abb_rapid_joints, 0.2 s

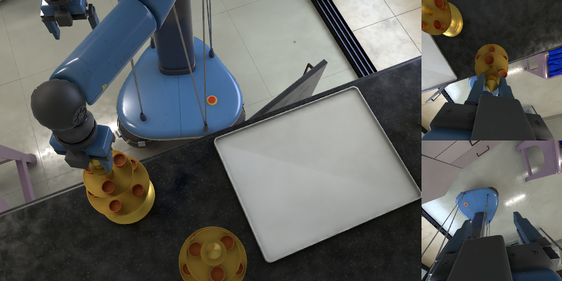R joints 2 -30 140 0 -109 -2, 240 -220 195, 0 0 -100, 0 -100 0, 94. L joints -32 58 42 -1 -97 19, 640 -128 311, 5 -1 -100, -22 -97 0, 34. Torso joints 835. Base. Camera 910 74 1062, -37 3 -93, 8 100 0
T_ROB_R: MoveAbsJ [1.5,-30.5,139.9,0.0,-109.4,-1.5], vmax, fine, tool0;
T_ROB_R: g_MoveTo 94.0;
T_ROB_L: MoveAbsJ [-31.8,58.0,41.5,-0.9,-96.9,18.8], vmax, fine, tool0;
T_ROB_L: g_MoveTo 33.9;
Set_torso [835.0];
Set_base [0.0,0.0,0.0];

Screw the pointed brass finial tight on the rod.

T_ROB_R: MoveAbsJ [1.5,-30.5,140.0,0.0,-109.4,-1.5], vmax, fine, tool0;
T_ROB_L: MoveAbsJ [-31.5,60.7,36.2,0.0,-96.5,25.7], vmax, fine, tool0;
Set_base [0.0,0.1,0.0];
